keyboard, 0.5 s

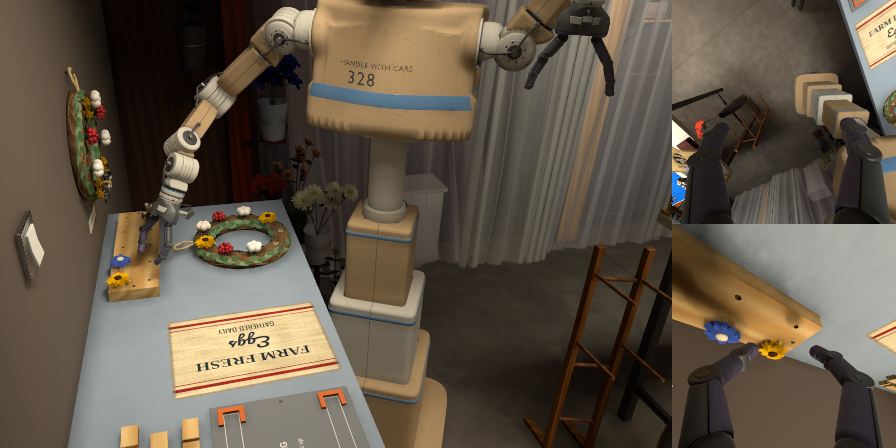R -458 777 1307, -35 86 -36, 73 0 -68, 60, tips 0 -39 146, 0 38 146. L 459 276 1135, 0 100 0, -97 0 25, 126, tips 0 75 146, 0 -74 147. Base. Camera 1719, 1 46 89, 100 -3 0

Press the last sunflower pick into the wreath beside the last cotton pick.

R> a63 f21 s41 q2
